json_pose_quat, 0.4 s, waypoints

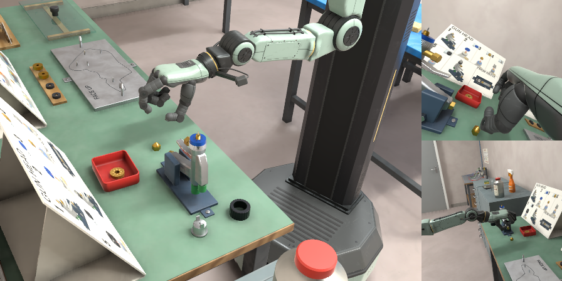R 624 -178 100, 54 -12 -83, 74 -40 54, 24, tips 23 26 129, 22 86 130, 8 53 89, -13 48 79. Base. Camera 1302 503 747, -64 -48 -60, -63 77 5
{"arm": {"position": [0.624, -0.178, 0.100], "rotation": [0.204, 0.813, 0.507, 0.203], "gripper": 0.024, "thumb": [0.023, 0.026, 0.129], "index": [0.022, 0.086, 0.130], "middle": [0.008, 0.053, 0.089], "ring": [-0.013, 0.048, 0.079]}, "base": [0.000, 0.000, 0.000]}

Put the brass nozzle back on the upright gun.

{"arm": {"position": [0.623, -0.186, 0.051], "rotation": [0.045, 0.819, 0.571, 0.035], "index": [0.022, 0.086, 0.131], "ring": [-0.013, 0.049, 0.079]}}
